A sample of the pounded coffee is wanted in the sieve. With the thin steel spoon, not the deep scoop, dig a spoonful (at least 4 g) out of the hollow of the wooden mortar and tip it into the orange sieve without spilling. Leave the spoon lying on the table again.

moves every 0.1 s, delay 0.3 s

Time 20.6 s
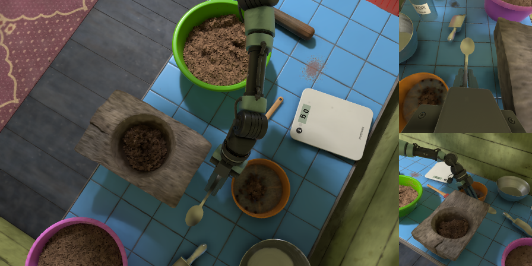C578 R504730257466577445416502555011e529665366

R499514499500500500500
R500507500
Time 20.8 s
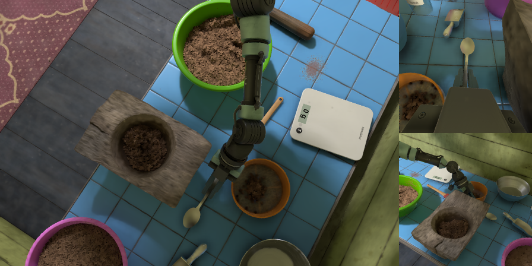C578 R503739255463575445416500555011e526665362

hold
hold
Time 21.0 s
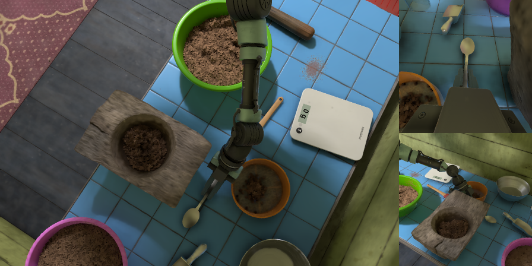C578 R502743255463574444417500555011e524665360

hold
R500500500500500500540
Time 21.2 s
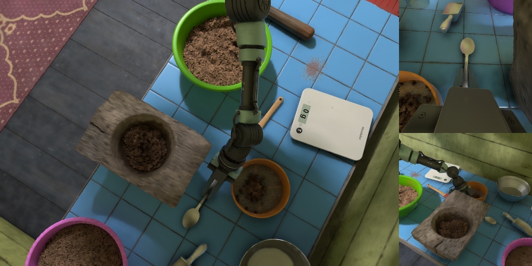C578 R502744255463574444417500555011e523665359

R500500500500500500540
R500500500500500500540
R500500500500500500535
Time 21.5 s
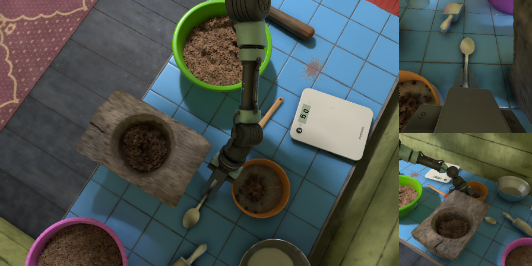C578 R502744255463574444417500555011e523665359

hold
hold
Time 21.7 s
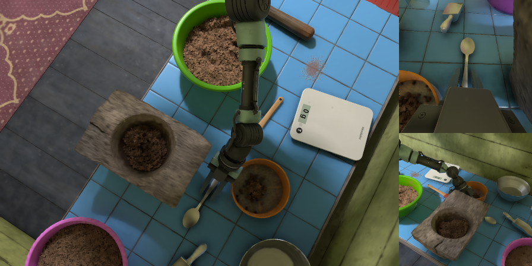C578 R502744255463574444417500555033e523665359

R500499500
R500492500
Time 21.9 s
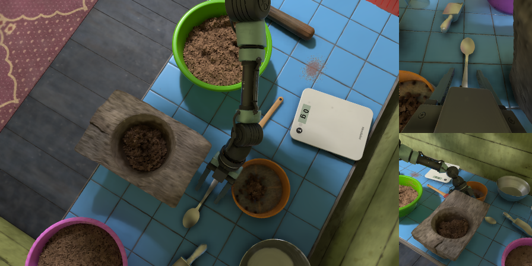C578 R502744255463574444417500555060e523665359

R501482501
R502470503e508501514
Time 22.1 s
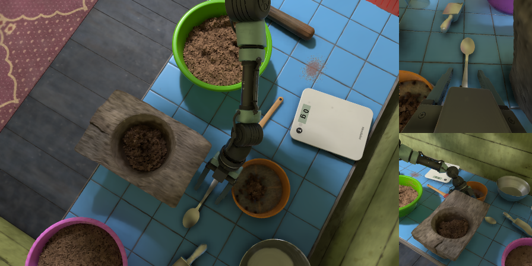C578 R502744255463574444417500555061e523665359

R504462506
R506459509
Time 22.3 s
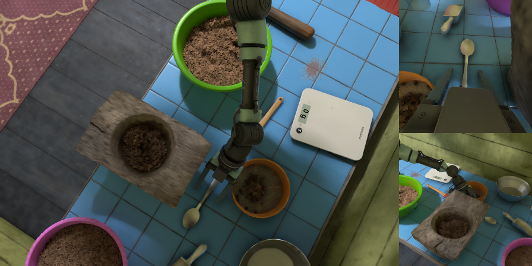C578 R502741255463574444417500555061e524665360

R508460511
R507468510
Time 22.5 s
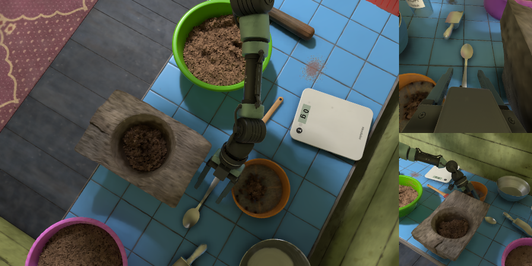C578 R503734256463574444417500555061e526665363

R505478508
R502489505
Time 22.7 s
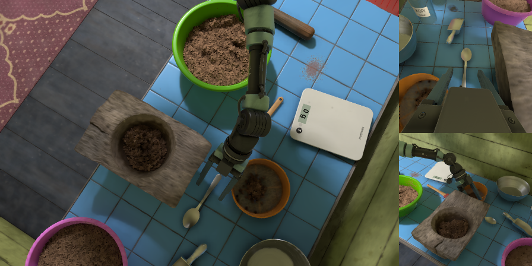C578 R504725258463574444416500555061e528665367

hold
hold
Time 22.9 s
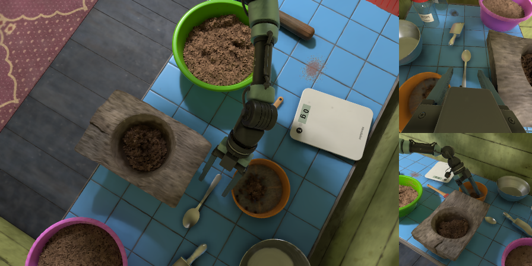C578 R506718261463574444416500555061e531665371

hold
hold
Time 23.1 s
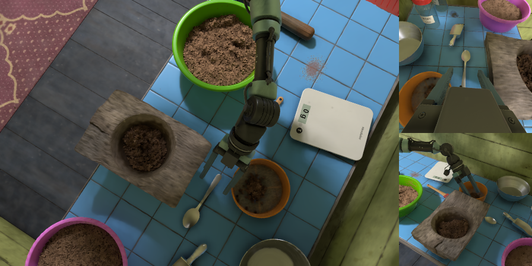C578 R506716262463574444417500555061e532664372

hold
hold
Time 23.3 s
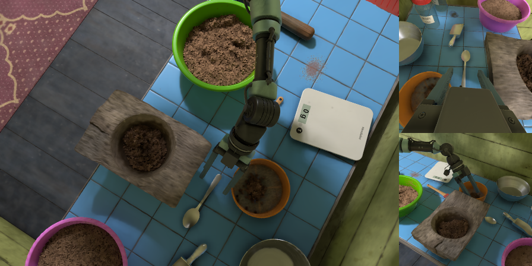C578 R506717261463574444417500555061e532664372

hold
hold
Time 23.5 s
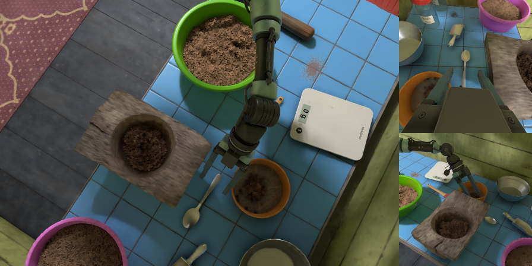C578 R506717261463574444417500555061e532664372

hold
hold
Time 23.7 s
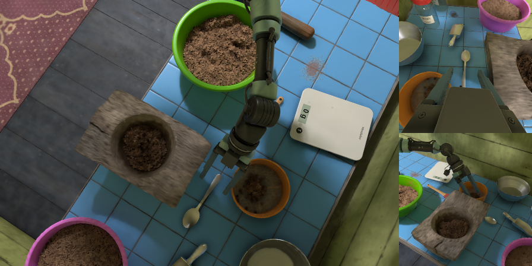C578 R506717261463574444417500555061e532664372

hold
hold
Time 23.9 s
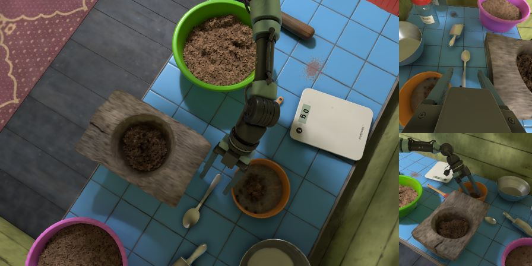C578 R506717261463574444417500555061e532664372

done
